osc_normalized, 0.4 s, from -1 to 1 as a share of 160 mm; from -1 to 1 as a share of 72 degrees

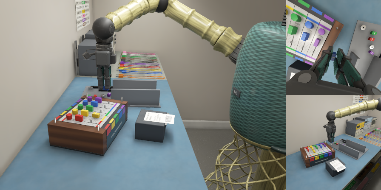R 756 -88 156, 0 0 -100, -15 -99 0, 14. Base. Camera 708 902 511, -11 -92 -38, -99 10 4

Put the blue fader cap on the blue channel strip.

[0.000, 0.539, -0.029, 0.000, 0.003, -0.119, 0.99, 0.000, 0.000, 0.000]
